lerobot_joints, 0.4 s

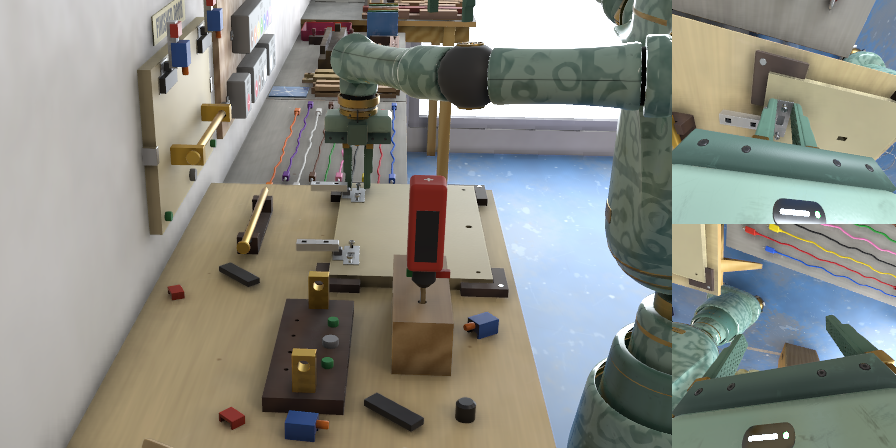R joints 124 65 -86 105 -130 146 -48, 438 -344 280, -1 1 -100, 57 -82 -1, 110. L joints 96 -7 -96 49 -120 100 -60, 574 -44 37, -1 0 -100, -100 -8 1, 21. Torso joints 269. Base. Camera 390 1494 593, 13 -92 -38, -99 -14 0
{"right_j1.pos": 124.4, "right_j2.pos": 64.6, "right_j3.pos": -85.9, "right_j4.pos": 105.3, "right_j5.pos": -130.2, "right_j6.pos": 145.7, "right_j7.pos": -48.3, "right_grip.pos": 100, "left_j1.pos": 96.0, "left_j2.pos": -6.6, "left_j3.pos": -96.0, "left_j4.pos": 49.2, "left_j5.pos": -120.3, "left_j6.pos": 100.0, "left_j7.pos": -60.1, "left_grip.pos": 19, "t1.pos": 268.9, "forward.pos": 0.0, "left.pos": 0.0, "turn_left.pos": 0.0}

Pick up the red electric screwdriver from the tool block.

{"right_j1.pos": 124.4, "right_j2.pos": 64.5, "right_j3.pos": -85.8, "right_j4.pos": 105.3, "right_j5.pos": -130.2, "right_j6.pos": 145.8, "right_j7.pos": -48.3, "right_grip.pos": 100, "left_j1.pos": 98.8, "left_j2.pos": -5.1, "left_j3.pos": -95.6, "left_j4.pos": 52.3, "left_j5.pos": -119.5, "left_j6.pos": 102.1, "left_j7.pos": -59.8, "left_grip.pos": 19, "t1.pos": 269.0, "forward.pos": 0.1, "left.pos": 0.0, "turn_left.pos": 0.0}
